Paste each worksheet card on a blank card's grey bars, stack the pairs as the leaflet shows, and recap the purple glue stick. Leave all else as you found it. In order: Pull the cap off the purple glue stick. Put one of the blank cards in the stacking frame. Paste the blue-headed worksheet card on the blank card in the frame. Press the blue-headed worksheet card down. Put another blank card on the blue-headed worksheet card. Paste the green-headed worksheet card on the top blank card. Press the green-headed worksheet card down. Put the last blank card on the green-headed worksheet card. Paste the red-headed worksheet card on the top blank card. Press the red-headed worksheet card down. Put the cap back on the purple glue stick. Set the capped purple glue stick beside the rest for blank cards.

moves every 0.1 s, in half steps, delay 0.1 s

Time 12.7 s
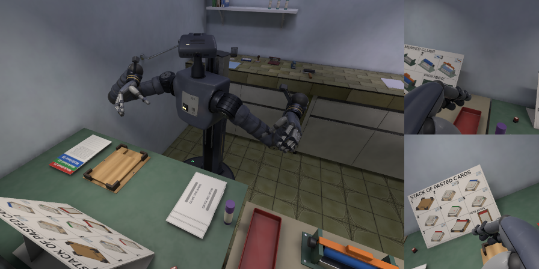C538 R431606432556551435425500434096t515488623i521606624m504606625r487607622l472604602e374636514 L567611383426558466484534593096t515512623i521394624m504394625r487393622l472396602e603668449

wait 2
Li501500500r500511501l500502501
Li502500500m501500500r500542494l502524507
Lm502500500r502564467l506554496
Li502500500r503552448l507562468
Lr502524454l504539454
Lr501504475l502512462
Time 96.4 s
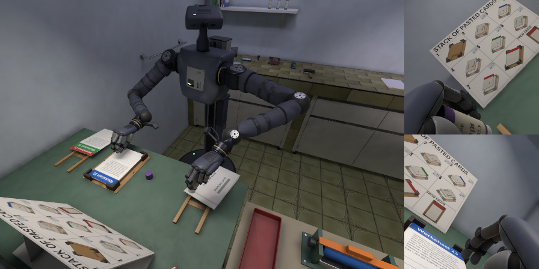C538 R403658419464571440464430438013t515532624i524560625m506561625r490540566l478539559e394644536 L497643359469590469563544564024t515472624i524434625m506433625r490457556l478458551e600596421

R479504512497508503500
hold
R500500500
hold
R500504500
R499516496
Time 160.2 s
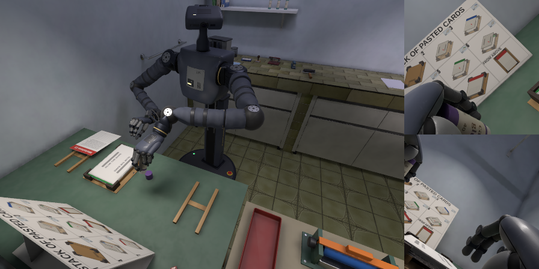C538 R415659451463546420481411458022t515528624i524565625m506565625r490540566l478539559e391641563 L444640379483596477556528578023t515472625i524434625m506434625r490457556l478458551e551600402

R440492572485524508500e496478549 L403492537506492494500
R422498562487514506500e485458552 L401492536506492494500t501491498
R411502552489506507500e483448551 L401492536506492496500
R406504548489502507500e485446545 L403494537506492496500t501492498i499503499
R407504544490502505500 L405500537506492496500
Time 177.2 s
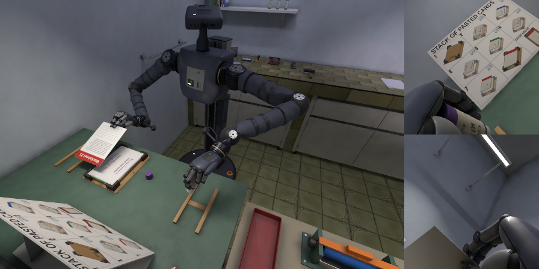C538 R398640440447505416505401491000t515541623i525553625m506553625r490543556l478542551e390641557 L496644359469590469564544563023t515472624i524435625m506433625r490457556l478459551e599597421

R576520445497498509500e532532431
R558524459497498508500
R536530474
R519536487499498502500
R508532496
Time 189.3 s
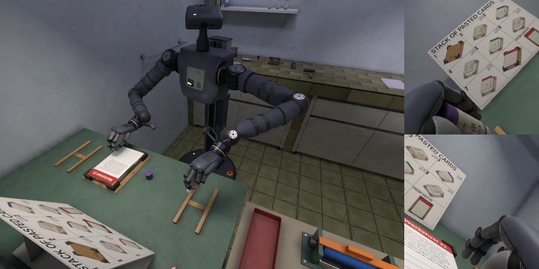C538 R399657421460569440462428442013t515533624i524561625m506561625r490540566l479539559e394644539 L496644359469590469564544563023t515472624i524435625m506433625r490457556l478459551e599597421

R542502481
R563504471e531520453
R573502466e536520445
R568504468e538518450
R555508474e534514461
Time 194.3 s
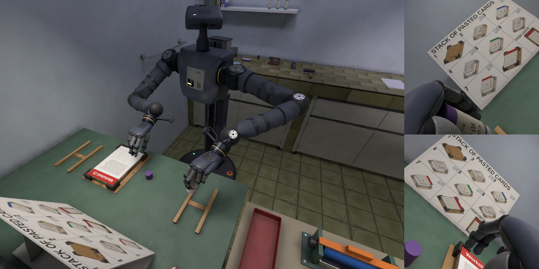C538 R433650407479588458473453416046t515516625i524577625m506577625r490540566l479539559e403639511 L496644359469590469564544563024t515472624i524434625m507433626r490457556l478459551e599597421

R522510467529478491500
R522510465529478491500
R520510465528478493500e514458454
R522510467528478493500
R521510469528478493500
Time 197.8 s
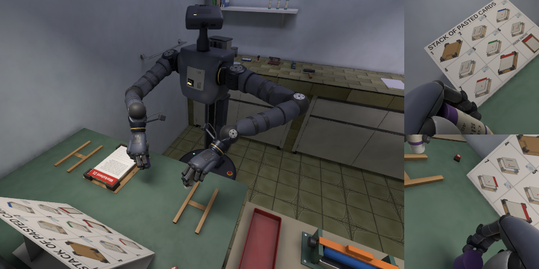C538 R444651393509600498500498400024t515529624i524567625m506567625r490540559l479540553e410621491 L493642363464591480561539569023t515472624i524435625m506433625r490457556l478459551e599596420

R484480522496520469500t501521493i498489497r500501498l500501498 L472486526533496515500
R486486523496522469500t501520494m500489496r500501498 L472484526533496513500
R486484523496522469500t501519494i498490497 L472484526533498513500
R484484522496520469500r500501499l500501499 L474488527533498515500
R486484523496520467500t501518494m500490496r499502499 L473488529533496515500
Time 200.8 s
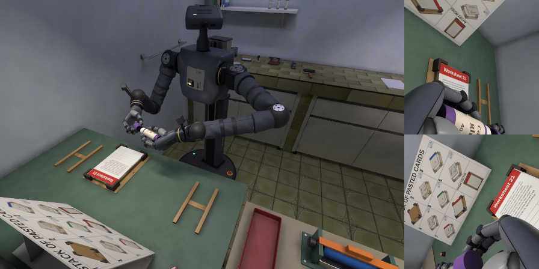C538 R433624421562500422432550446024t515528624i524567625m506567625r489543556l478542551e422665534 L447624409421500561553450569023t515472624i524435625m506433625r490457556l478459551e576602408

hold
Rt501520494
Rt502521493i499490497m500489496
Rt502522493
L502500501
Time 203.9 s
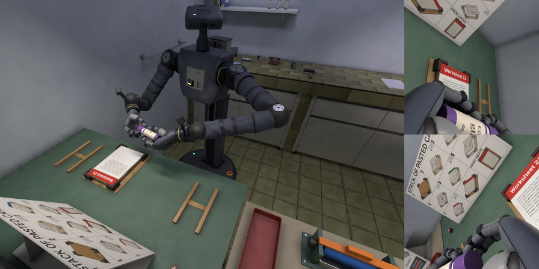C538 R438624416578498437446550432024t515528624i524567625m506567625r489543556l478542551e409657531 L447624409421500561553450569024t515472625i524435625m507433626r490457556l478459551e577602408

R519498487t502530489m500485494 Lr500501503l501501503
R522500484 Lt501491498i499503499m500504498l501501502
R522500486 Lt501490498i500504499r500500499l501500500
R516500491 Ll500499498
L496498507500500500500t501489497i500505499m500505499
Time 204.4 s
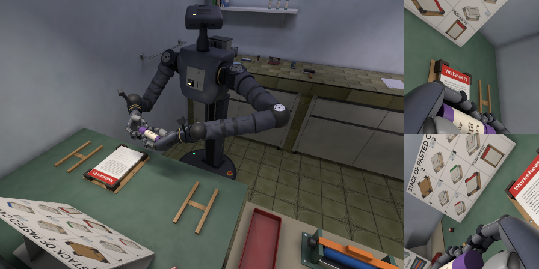C538 R442624413578498437446550433023t515528624i524567625m506567625r489543556l478542551e412657528 L448624408421500561553450569023t515472625i524435625m507433625r490458559l479460553e577602408

L493498508t501488497i499505499r500499498
Ll500499499
R504500501
R497500508
R492500510
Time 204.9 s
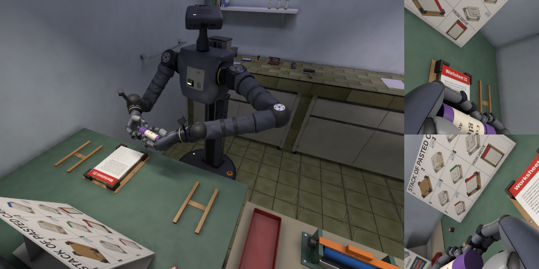C538 R441624413578498437446550432023t515528624i524567625m506567625r489543556l478542551e412657528 L448624408420500560552450569023t515472624i524435625m507433625r490457556l478458551e577601408

R488500511
Lt502490498i499504499
Rt503530488i497485495
Lt501491498
Lt501492498i500503499m500504499
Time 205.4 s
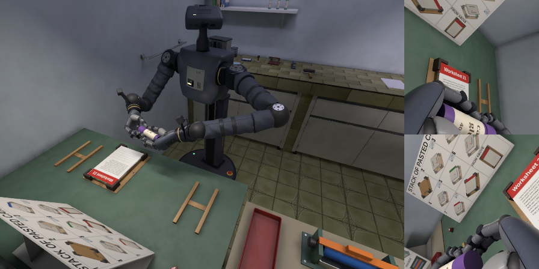C538 R440624415578498437447550432024t515528624i523567625m506567625r489543556l478542551e410657530 L447624409421500561553450569024t515472625i523434625m507433625r490457556l478458551e576601408

R497500503t503527490i498486496m499486494 Lt501494498m500503499
Rt503523492i499488497m500488495 Lt500498500i500501500m500501500
Rt502520493i499490497m500489496 Lt500501500i500499500m500499500
Rt502518494i499491497m500490496 Lt500502500i499498500m500498500
Rt501516495i499492498m499491497 Lt500503500i500496500m500497500
Rt501514496i499494498m500493497 Lt500504500i500495500m500496500
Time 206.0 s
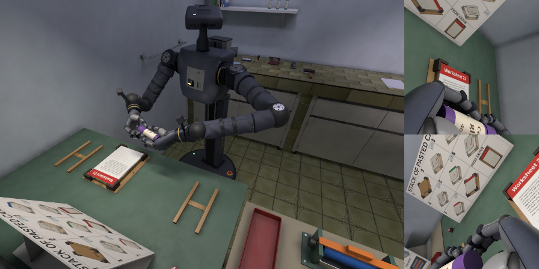C538 R440624415578498437446550432024t515528624i524567625m506567625r489543556l478542551e410657530 L447624409421500561553450569027t515474625i523433625m507431626r490457556l478458551e577601408

Rt501517495i499492498m500491497 Lt500508500i500492500m500493500r500501502l501502502
Rt501519495i498491498 Lt500506500i500494500m500495500r500502506l500501503
Rt501521493i498490497m500489496 Lr500501505l501502505
Rt502522493i498489497 Li500499500r500501503l500501503
Rt502521493 Lr500500503l501502503
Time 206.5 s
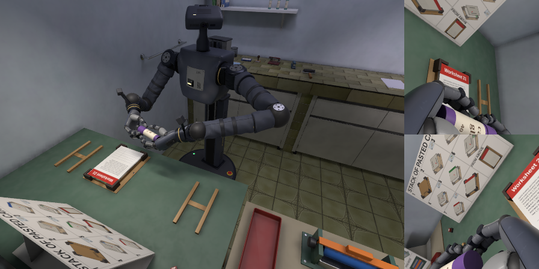C538 R440624415578498437446550432024t515528624i523567625m507567625r489543556l478542551e410657530 L447624409421500561553450569042t515482625i524425625m507425626r490459561l478460555e577601408

Ri499490497m499489496 Lr500500503l501501503
L503500499r500501504
L518500485r500501504l500500502
L537500470
L558500459r500500501l500500501
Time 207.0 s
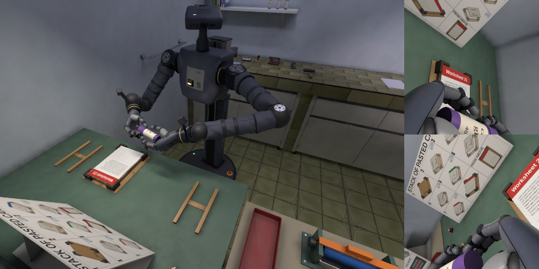C538 R439624415578498437446550432024t515528624i524567625m506567625r489543556l478542551e410657530 L449624407420500561552450569042t515482625i524425625m507425626r490460566l479461559e578602408

L569498452t500503500i500497500m500497500
L573496447496502499500t500509500i500491500m500491500r500500499
R497498501 L568496449489502496500
R486494510e485492512 L551496460477502492500
R473490518499500502500 L534496474468502489500
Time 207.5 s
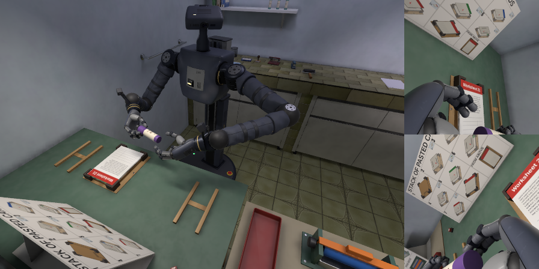C538 R439624415578498437447550432024t515528624i524567625m506567625r489543556l478542551e410657530 L467624393421506561552453572058t515489625i524417626m507417626r490460566l479461559e590606415

R464488518502498507500 L525494481464504488500
R465490509504496512500 L522494484464504488500
R471496492507492522500 L523494482464504488500
R476502477511490529500 L525496483462504487500
R478502471512490532500 L525496483462502487500
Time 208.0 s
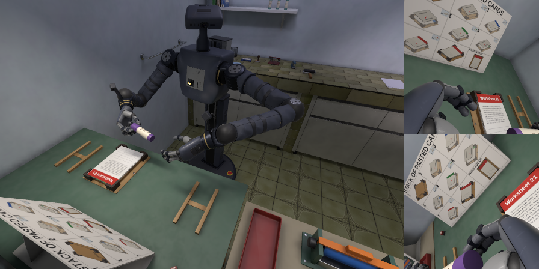C538 R431623417580511441443546432024t515528624i524567625m506567625r489543556l478542551e402651532 L475623388425534557550474582060t515491625i524416625m507416626r490460566l479461559e594601417

R478502471512490534500 L522496484463502490500
R475502473514490534500 L522496484463504490500
R476502471514490534500 L523494487464504488500
R478502471514490534500 L524494485464502488500
R480504472514488534500 L524496485464502488500
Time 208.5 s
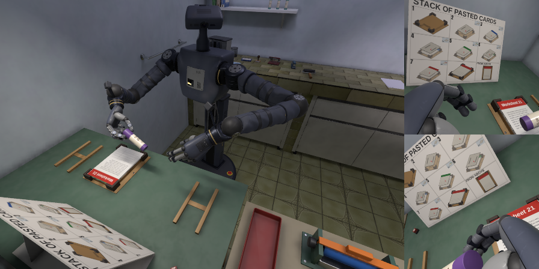C538 R425625409577542452437536431024t515528624i524567625m506567625r489543556l478542551e396638521 L481623383432560542551498586060t515491625i524416625m507416626r490460566l479461559e598598420

R478504471512490534500 L522496486464504488500
R479502470511490535500 L522496486464504488500
R481502470513490536500 L522498486464504488500
R480504472514490534500 L524498485462504487500
R480504472512490534500 L524498485462502487500
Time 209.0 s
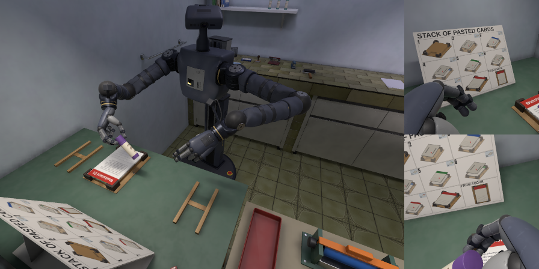C538 R418627402562570466434524428024t515528624i524567625m506567625r489543556l478542551e394625509 L488624378441578521555521581060t515491625i524416625m507416626r490460566l479461559e601596423

R481504470512490534500 L523498489464502488500
R481506470514490534500 L523498489464504488500
R481506470513490536500 L523498487463504490500
R482504471513490536500t501521494 L524500485463504490500
R482506473512490534500 L523500489464504488500
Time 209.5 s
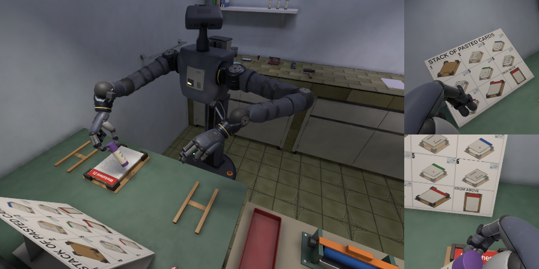C538 R412630394539590482436512424024t515528624i524567625m506567625r489543556l478542551e398613498 L494623373450586493561541568060t515491625i524416625m507416626r490460566l479461559e606594427

R482506473512490534500 L521500488466502488500
R482506471512490534500 L518500489468502489500
R482506471512490534500t501520494i499491498m500490496 L516500491475502492500
R484508473511490531500 L513502494483502494500
R487506481509492524500 L505502497491502497500
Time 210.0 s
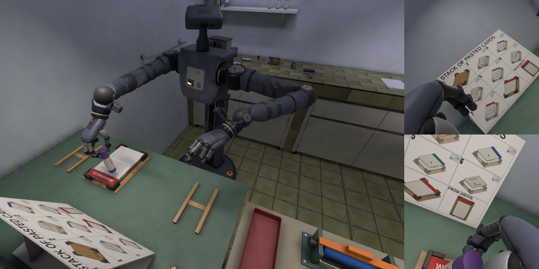C538 R406632387510599496441503419024t515528624i524567625m506567625r489543556l478542551e406603488 L500623369457585470567552553060t515491625i524416625m507416626r490460566l479461559e609592430

R492504487505496516500t501518494
R496500494501498509500
Rt501517495i498492498m500491497
Rt501518495
R500500500
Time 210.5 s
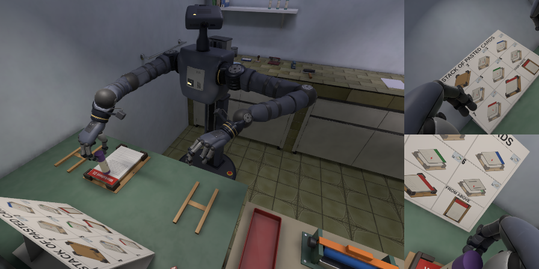C538 R404633385500600500444500417024t515528624i523567625m506567625r489543556l478542551e410600485 L500624368458585468567553551060t515491625i524416625m507416626r490460566l479461559e609592431

Rt501519494i499491497m500490496
hold
B500500503
B501500512
Rt501521493i499491498 B503500524
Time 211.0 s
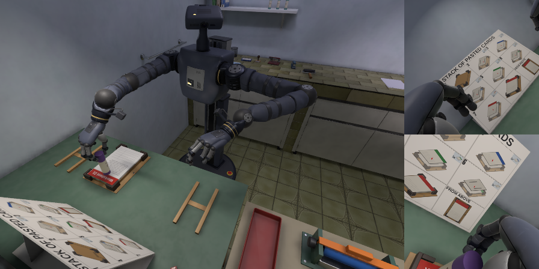C538 R405633384500600500444500417024t515528624i524567625m507567625r489543556l478542551e411600484 L501624368458585468567553552060t515491625i524416625m507416626r490460566l479461559e609592431

R504498499i499490498m500489496 L504500499 B504500537
R505500497t502522493 B505500548
Rt502521493 B506500557
R503498499 L504498501 B506500564
Rt502519494i498491497m499490496 B507500571
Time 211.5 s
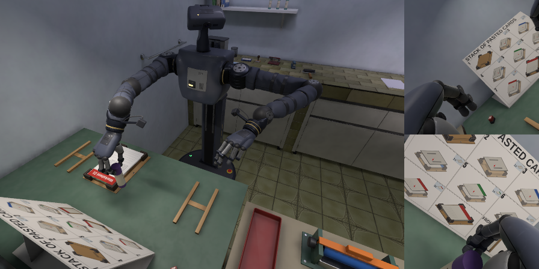C538 R430633366500600500459500409024t515528624i524567625m507567625r489543556l478542551e418600468 L527624367464585461558553562060t515491625i524416625m507416626r490460566l479461559e622592444

R502498501 L502498501500498500500 B508501575
Rt502518495 L502500501 B508501578
B508501578
Rt502520494 B508501576
R499498502 B507501572
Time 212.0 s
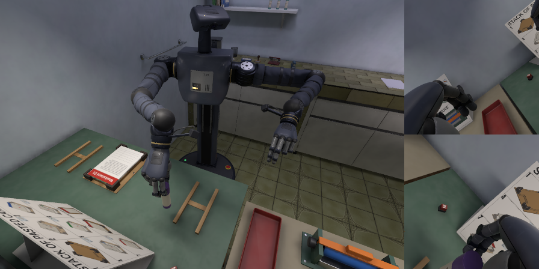C538 R479633346500600500486500401024t515527624i524567625m506567625r489543556l478542551e438600441 L572624374477585452537553577060t515491625i524416625m507416626r490460566l479461559e640592475

B506501567
B506501560
B505500551
L496500499 B504500540
R496500501 B503500529
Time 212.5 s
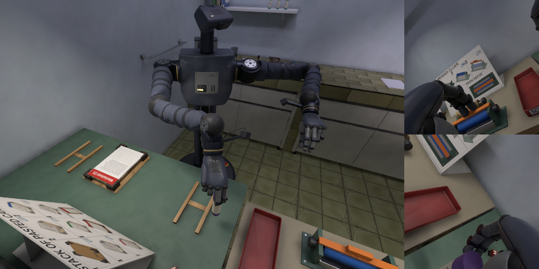C538 R520633340500600500509500400024t515528624i524567625m506567625r489543556l478542551e460600423 L604624389488585448519553583060t515491625i524416625m507416626r490460566l479461559e648592505

L496498499 B502500518
R494500500
L496498499500502500500
hold
hold
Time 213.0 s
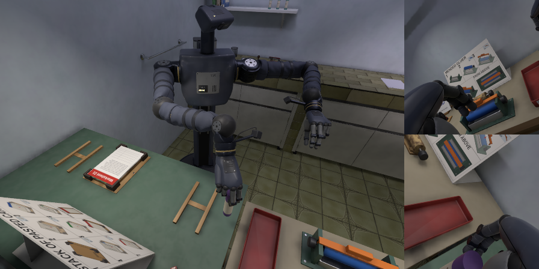C538 R527633340500600500513500401024t515528624i524567625m506567625r489543556l478542551e465600419 L610623392490585448516553583060t515491625i524416625m507416626r490460566l479461559e649592512

hold
R502516501501500496500
R503534499502500494500
R501546498
R501548498499500496500
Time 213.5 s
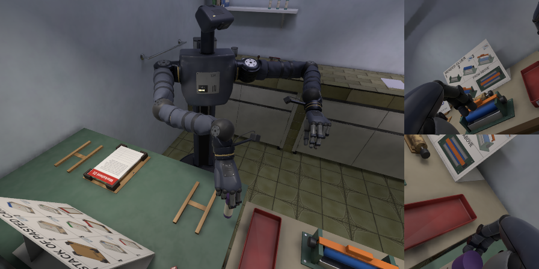C538 R528637340503600501513500401024t515528624i524567625m506567625r489543556l478542551e465603419 L609623392490585448516553583060t515491625i524416625m507416626r490460566l479461559e649592511

R500542500
R500530500
R500522500
R499520502t501516495i499493498m500492497
R499512502t500505499i500498500m500497500
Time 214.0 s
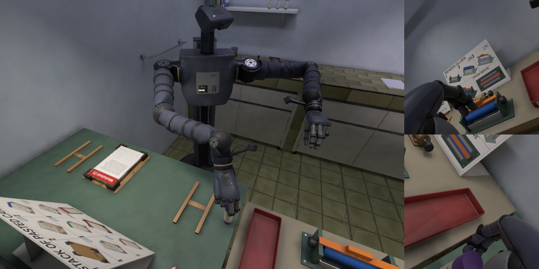C538 R528647340504600500513500401024t515528624i524567625m506567625r489543556l478542551e464608420 L609623392490585448516553583060t515491625i524416625m507416626r490460566l479461559e649592511

Rt500499500i500501500m500501500
Rt500498500i500502500m500502500
Rt500497500i500503500m500503500
Rt500496500i500504500m500504500
Rt500492500i500508500m500508500r500498504l501498503
R500500500i500505500m500506500r500499503l500499503
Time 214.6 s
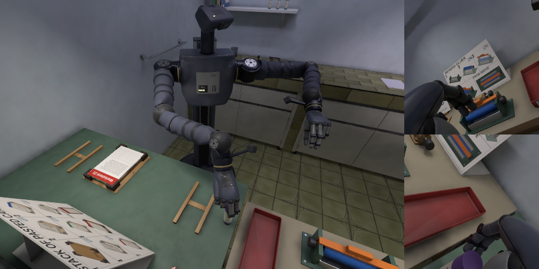C538 R528648340504600500513500401032t515524624i524570625m506570625r489543556l478542551e464609420 L610623392490585448516553583060t515491625i524416625m507416626r490460566l479461559e649592511

Ri500503500r500498507l501498505
Ri500501500r500499504l500499503
Rr500500504l500500502
Rr500500502l501499503
Rr500500502
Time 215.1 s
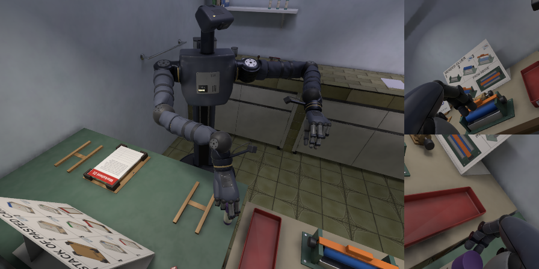C538 R528648340504600500513500401044t515517624i524576625m506576625r490541563l478540557e464609420 L610623392490585448516553583060t515491625i524416625m507416626r490460566l479461559e649592511

Rr500500502l501499503
Rr500500502
R500496500r500499501
R498478499r500499501
R497458501t500496500i500505500m500505500
R496438505497500501500t500492500i500508500m500508500
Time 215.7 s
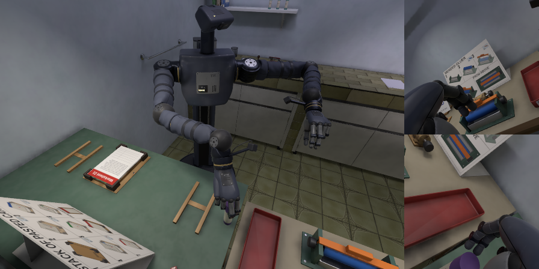C538 R528645340504600500513500401044t515517624i524576625m506576625r490540566l479539559e464608420 L610624392490585448516553583060t515491625i524416625m507416626r490460566l479461559e649592511

R489430513494498500500t500493500
R473440529486496497500e430494495
R459464547478494497500
R448478560472494495500
R443482567468492494500
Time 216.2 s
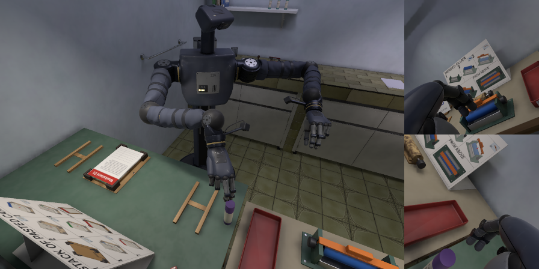C538 R521631347506599487516486402059t515510624i524584625m507584625r490540566l479539559e451606419 L610623392490585448516553583060t515491625i524416625m507416626r490460566l479461559e649592511

R442484571468492495500
R442484571468492495500
R443486567468492495500
R445486564470492496500
R455490552476492496500e427512541
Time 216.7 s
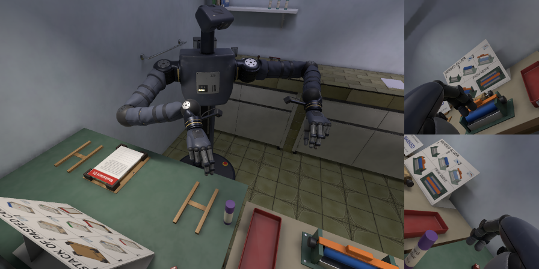C538 R506625365512590458522456413059t515510624i524584625m507584625r490540566l479539559e422615428 L609623392490585448516553583060t515491625i524416625m507416626r490460566l479461559e649592511

R468492538482494496500e449506531
R484496522490496499500e470504519
R495500509
R499502502500500500500
R500500500
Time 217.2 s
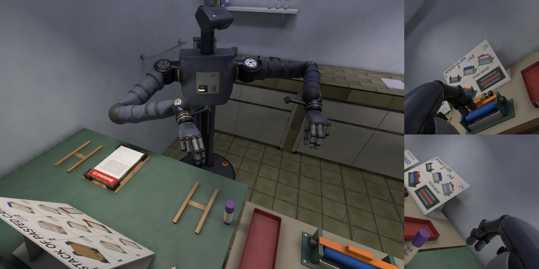C538 R501624372515584448524446420059t515510624i524584625m507584625r490540566l479539559e411618435 L609623392490585448516553583060t515491625i524416625m507416626r490460566l479461559e649592511

hold
hold
R500500500
hold
hold
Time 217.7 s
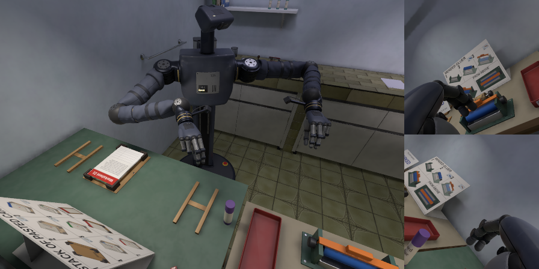C538 R501624372515584448524446419059t515510624i524584625m507584625r490540566l479539559e411618435 L609623392490585448516553583060t515491625i524416625m507416626r490460566l479461559e649592511

hold
hold
hold
hold
hold
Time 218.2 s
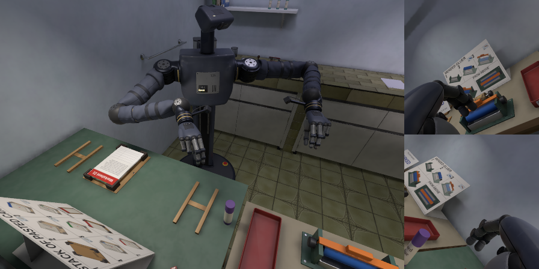C538 R501624372515584448524446419059t515510624i524584625m507584625r490540566l479539559e411618435 L609623392490585448516553583060t515491625i524416625m507416626r490460566l479461559e649592511

done
